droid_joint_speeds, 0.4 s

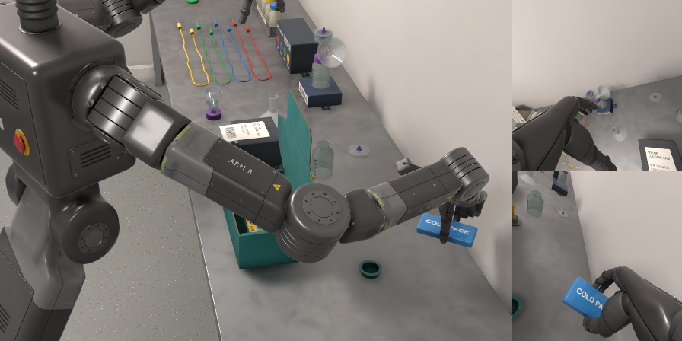R joints 44 59 -37 62 87 -58 -38, 535 -503 125, 0 0 -100, 92 40 0, 50, tips 15 13 124, 23 78 125, 6 78 125, -10 41 58, -21 40 53. L joints 73 19 -42 82 36 -99 36, 603 129 355, 0 0 -100, -100 0 0, 96, tips 15 12 123, 24 -105 124, 6 -106 125, -10 -40 66, -21 -39 60. Torso joints 372. Base. Camera -473 -1079 1009, 54 62 -57, 75 -66 0

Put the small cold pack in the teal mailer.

[-0.01, 0.01, 0.00, 0.01, 0.00, 0.00, 0.01, 0.63, 0.000, 0.000, 0.000, 0.000, 0.000, 0.000, 0.000, 0.000, 0.000, -0.002, 0.003, -0.005, -0.001, 0.003, -0.004, 0.00, 0.00, 0.00, 0.01, 0.00, 0.00, 0.00, 0.00, 0.000, 0.000, 0.000, 0.000, 0.000, 0.000, 0.000, 0.000, 0.000, 0.000, 0.000, 0.000, 0.000, 0.000, 0.000, 0.000, -0.003, 0.001, -0.005]
